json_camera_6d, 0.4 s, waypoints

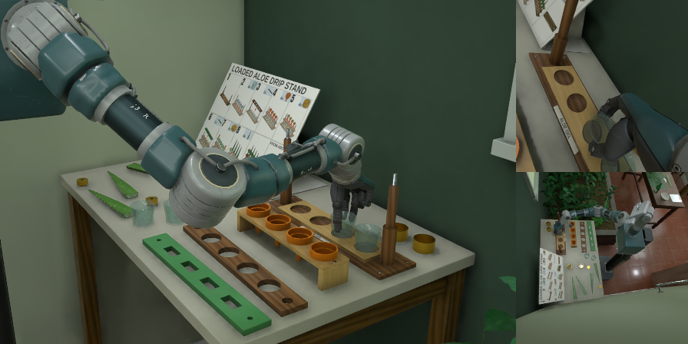R 183 102 1290, -1 94 34, 44 -30 84, 46, tips 15 13 124, 23 74 125, 6 74 125, -10 42 56, -22 42 51. Base. Camera 595, 1 -94 -35
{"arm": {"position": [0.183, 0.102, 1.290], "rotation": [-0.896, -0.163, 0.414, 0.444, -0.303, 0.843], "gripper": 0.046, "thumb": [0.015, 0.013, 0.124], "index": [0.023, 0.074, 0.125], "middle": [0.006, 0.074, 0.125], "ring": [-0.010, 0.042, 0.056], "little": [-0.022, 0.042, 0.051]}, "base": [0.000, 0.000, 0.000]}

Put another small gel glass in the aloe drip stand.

{"arm": {"position": [0.184, 0.098, 1.289], "rotation": [-0.896, -0.163, 0.414, 0.445, -0.302, 0.843], "gripper": 0.055, "thumb": [0.015, 0.008, 0.124], "index": [0.024, 0.080, 0.125], "middle": [0.006, 0.080, 0.125], "ring": [-0.011, 0.043, 0.056], "little": [-0.021, 0.042, 0.051]}, "base": [0.000, 0.000, 0.000]}
